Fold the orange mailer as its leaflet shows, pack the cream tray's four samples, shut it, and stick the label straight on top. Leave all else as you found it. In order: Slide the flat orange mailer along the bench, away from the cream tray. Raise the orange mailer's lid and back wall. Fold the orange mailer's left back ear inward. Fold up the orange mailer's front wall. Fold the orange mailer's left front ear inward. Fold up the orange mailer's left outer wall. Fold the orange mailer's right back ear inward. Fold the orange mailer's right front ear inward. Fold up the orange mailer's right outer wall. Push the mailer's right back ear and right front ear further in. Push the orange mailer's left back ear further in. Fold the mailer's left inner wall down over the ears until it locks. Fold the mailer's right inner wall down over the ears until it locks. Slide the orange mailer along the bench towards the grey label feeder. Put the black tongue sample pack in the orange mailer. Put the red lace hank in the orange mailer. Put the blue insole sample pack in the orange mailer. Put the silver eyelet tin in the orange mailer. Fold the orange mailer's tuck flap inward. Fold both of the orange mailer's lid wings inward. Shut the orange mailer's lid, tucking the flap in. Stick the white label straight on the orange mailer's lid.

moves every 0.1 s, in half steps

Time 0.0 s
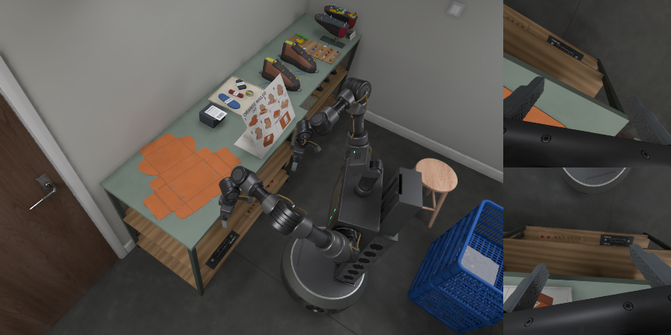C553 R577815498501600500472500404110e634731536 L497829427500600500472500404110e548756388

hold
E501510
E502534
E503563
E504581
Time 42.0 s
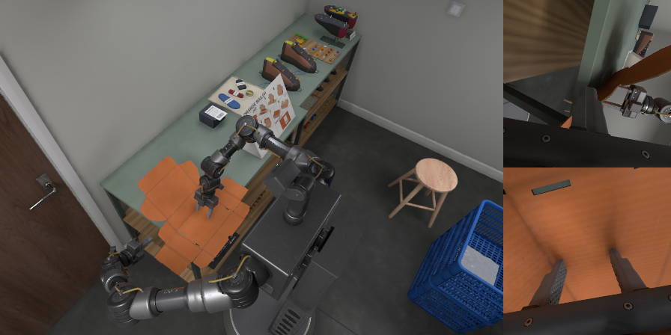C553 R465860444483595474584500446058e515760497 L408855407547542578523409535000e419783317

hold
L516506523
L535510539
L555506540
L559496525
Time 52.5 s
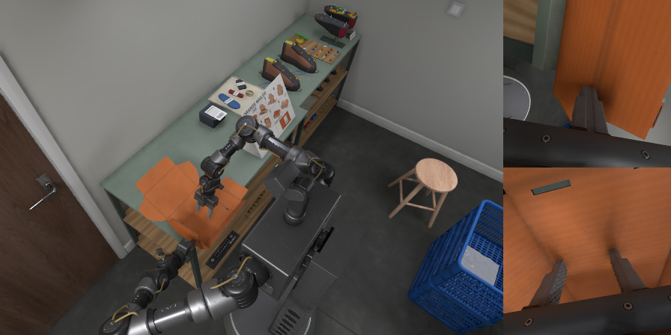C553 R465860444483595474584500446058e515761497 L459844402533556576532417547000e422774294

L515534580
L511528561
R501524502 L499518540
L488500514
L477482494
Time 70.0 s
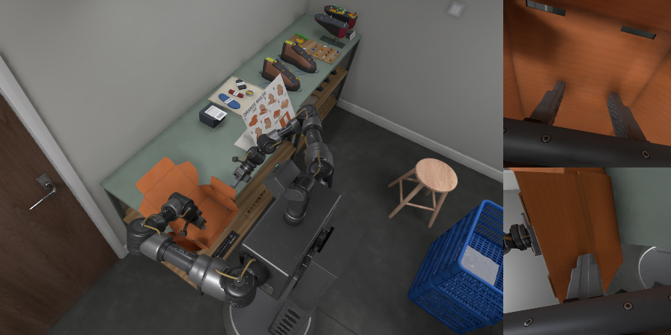C553 R496835465443556439530583548000e586767526 L460860430513597520417500555058e425763369

R535466581
R534472579e559466497
R529478573499502498530e551470496 L500524503
R511484544499510491500
R493488515498520480500
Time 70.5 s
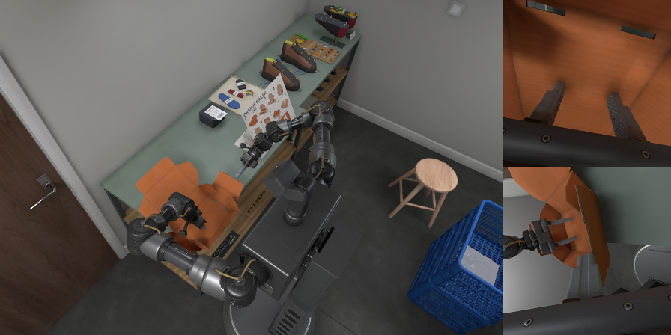C553 R503828480442557442535582546000e599760526 L460860430513597520417500555058e425763369

R481486494496526473500
R479486488497528471500
R480486489497530471500
R481486491497530471500
R481486491497530471500
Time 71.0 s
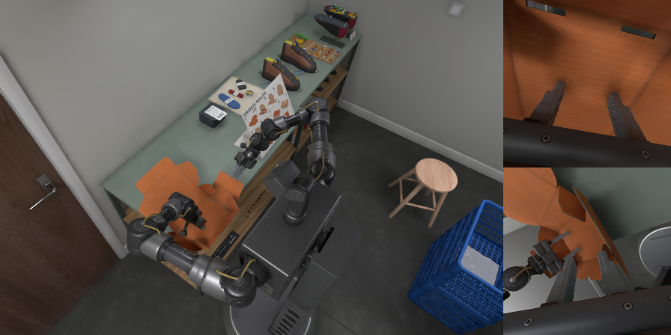C553 R499824477445570454564571531030e594755526 L460860430513597520417500555058e425763369

R480484489495530469500
R479486488495530469500 L498524501
R479490488495530469540
R477496492496530471540
R475502493496530471540
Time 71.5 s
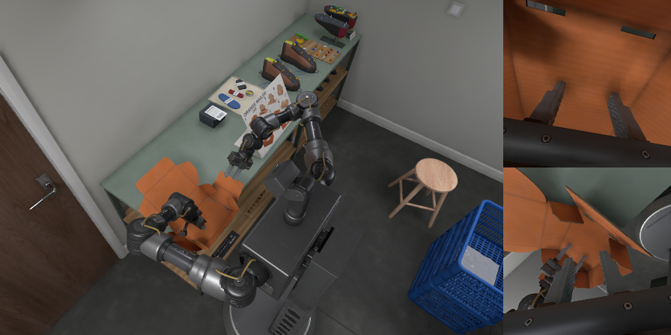C553 R495821473454581464585552509041e580748527 L460860430513597520417500555058e425763369

R471512494496530471540e420472490
R467520494495530469540e416476488
R466526497495530469540e415482484
R466526497495530469532
R467526499496530471500
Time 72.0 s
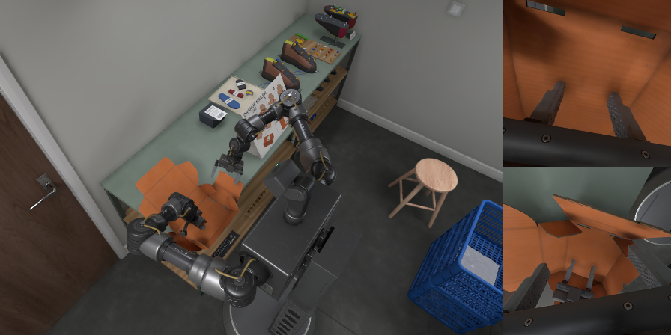C553 R487826472469590471595528484109e560743523 L460860430513597520417500555058e425762369

R468524496496530471500
R468526496496530471500
R468524496496530471500
R468526496496528471500
R469524495495528472500
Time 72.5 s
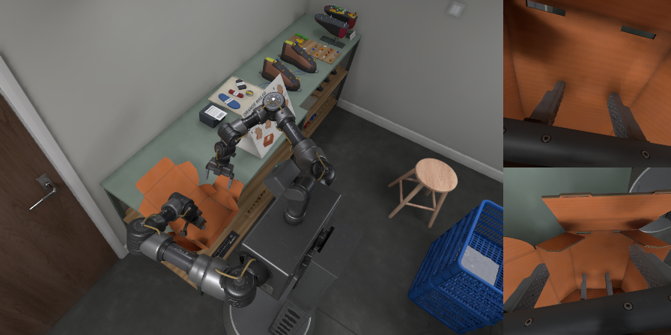C553 R480832470485596474592503460109e542743517 L460860430513597520417500555058e425762369

R469522495496528473500
R475518496496524476500
R480514497497516482500
R488510501499510491500
R492506503
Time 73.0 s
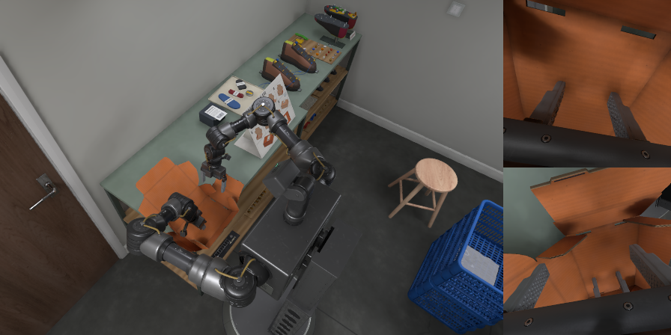C553 R476835469496596474584489446109e531745511 L460860430513597520417500555058e425762369

hold
hold
R498518504499498498500
R499530506499496498500
R499534506
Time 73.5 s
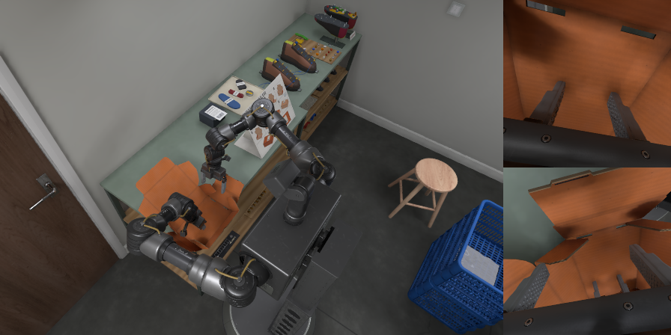C553 R476838469496596473584489447109e531747510 L460860430513597520417500555058e425762369

R500524503
R510510493e503498500
R525500483
R536500477
R539504475499498498500
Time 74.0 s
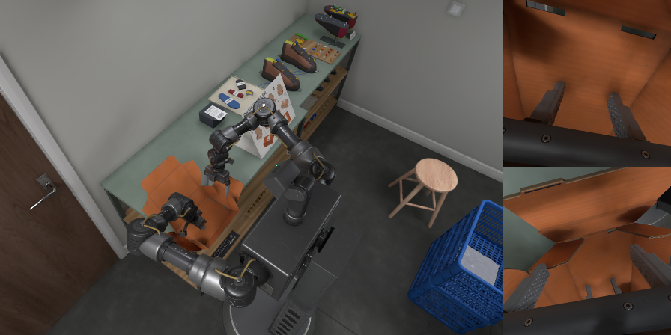C553 R480839466496596474584490447109e532748512 L460860430513597520417500555058e425763369

R536510475499494498500
R534514471500490500500
R529518472500490500500
R523520477500490500491
R513524484
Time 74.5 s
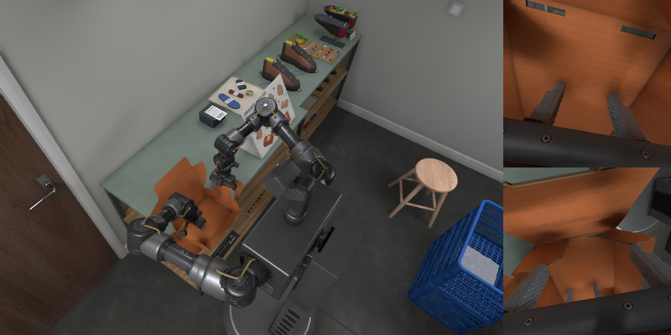C553 R488839460498596474588489454102e534748513 L460860430513597520417500555058e425762369

R501526492500498500478
R489526498
R483528500501504504487
R482528498502506506500
R482526495503508508488
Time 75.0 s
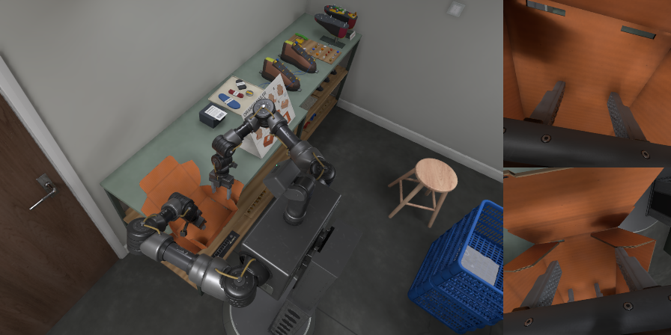C553 R486841460499597474588489453065e532749511 L460860430513597520417500555058e425762369

R484528494504510509500
R483526497505512514495
R488528496506512515500
R492526496509512516500
R497524495508508511500
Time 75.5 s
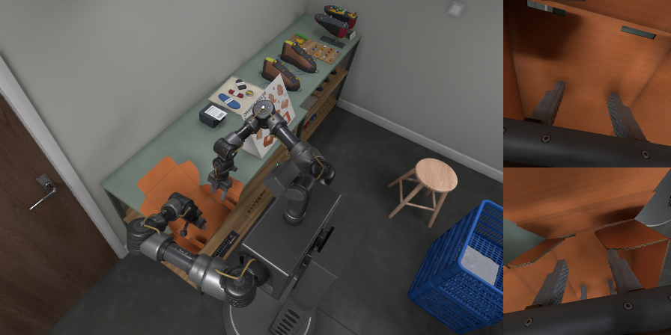C553 R482842460487597479584500446053e532751512 L460860430513597520417500555058e425762369

R505522497503504505500
hold
hold
R510516498499500498517
R507498503e504492502
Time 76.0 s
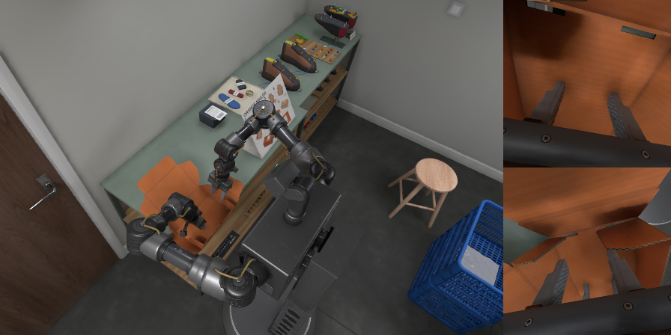C553 R481842460484597481583503444053e533751512 L460860430513597520417500555058e425762369

R501478509e504474502
R492460520497498495500
R481454533493498490540
R473474541490498485500
R470498541488498484500
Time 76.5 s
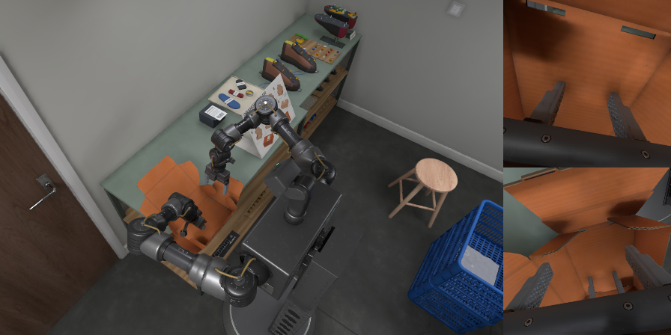C553 R478834466491597476583494445105e533745512 L460860430513597520417500555058e425762369

R476522529492498489500
R487532516
R495534506500500497500
R498526501
R510512493
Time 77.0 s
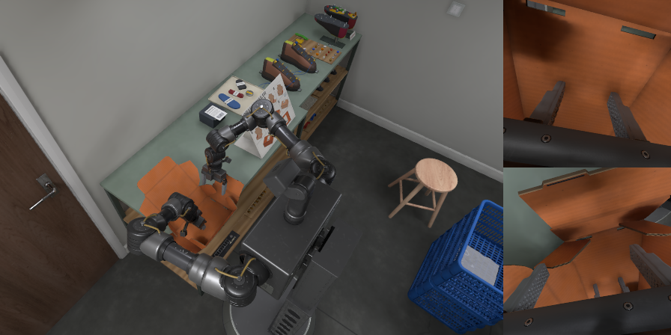C553 R476840468496597474584489446110e530748510 L460860430513597520417500555058e425762369

R524502486
R532500480
R534504479
R530508477498496501500
R526510477500492500500e505502504
